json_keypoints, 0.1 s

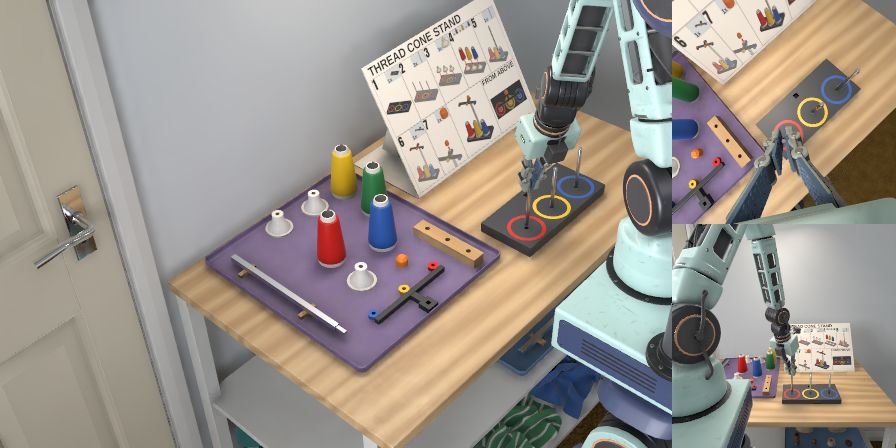R 397 -212 146, 29 -17 -94, -49 -87 0, 7. Base. Camera -394 1028 1287, 56 -52 -65, -72 -69 -7
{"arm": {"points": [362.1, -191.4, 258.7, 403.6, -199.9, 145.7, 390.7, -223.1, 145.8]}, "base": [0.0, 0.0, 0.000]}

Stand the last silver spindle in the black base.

{"arm": {"points": [361.2, -191.3, 255.7, 401.0, -202.7, 142.7, 391.3, -220.1, 142.8]}, "base": [-0.1, -0.2, 0.000]}
